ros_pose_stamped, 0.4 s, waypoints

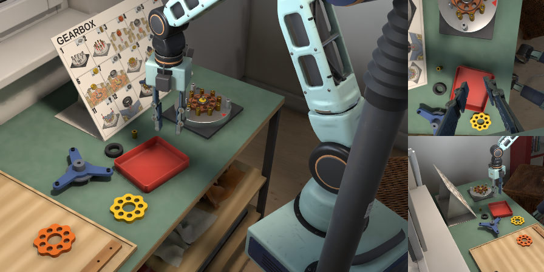R 481 79 115, 0 1 -100, -80 -60 0, 40. Base. Camera -346 660 903, 59 -50 -63, -62 -78 4
pose: {position: {x: 0.4806, y: 0.0793, z: 0.1153}, orientation: {x: -0.895, y: 0.446, z: 0.002, w: 0.003}}
gripper: {position: 0.0399}
base: {forward: 0.0000, left: 0.0000, turn_left: 0.000}

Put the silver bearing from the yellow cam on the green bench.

pose: {position: {x: 0.5590, y: -0.0669, z: 0.1142}, orientation: {x: -0.903, y: 0.429, z: 0.000, w: 0.003}}
base: {forward: -0.0001, left: 0.0001, turn_left: 0.000}
